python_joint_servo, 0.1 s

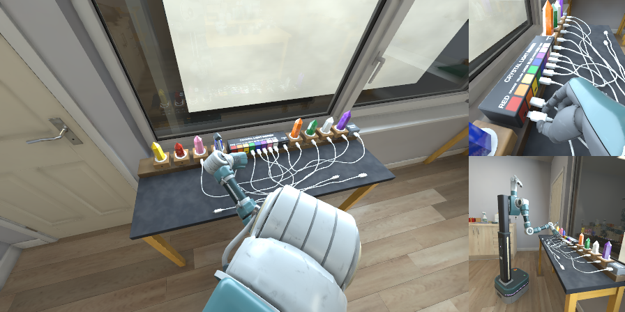R joints 0 12 25 101 -37 -89 122, 379 -536 66, 42 -44 -79, -73 -68 -1, 5, tips 15 33 124, 15 60 126, 7 45 64, -10 43 57, -21 41 52. Torso joints 774. Base. Head -58 48. Camera 94 -71 694, 36 -56 -75, -84 -54 0
arm.servo_j([-0.008, 0.216, 0.432, 1.770, -0.639, -1.561, 2.122])
arm.gripper.move(0.005)
arm.move_thumb(0.015, 0.033, 0.124)
arm.move_index(0.015, 0.060, 0.126)
arm.move_middle(0.007, 0.045, 0.064)
arm.move_ring(-0.010, 0.043, 0.057)
arm.move_little(-0.021, 0.041, 0.052)
torso.move(0.774)
base.move(0.000, 0.000, 0.000)
head.move(-1.005, 0.838)

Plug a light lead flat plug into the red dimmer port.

arm.servo_j([0.007, 0.221, 0.431, 1.754, -0.644, -1.565, 2.123])
arm.gripper.move(0.000)
arm.move_thumb(0.015, 0.040, 0.122)
arm.move_index(0.017, 0.052, 0.124)
arm.move_middle(0.007, 0.045, 0.065)
arm.move_ring(-0.010, 0.042, 0.057)
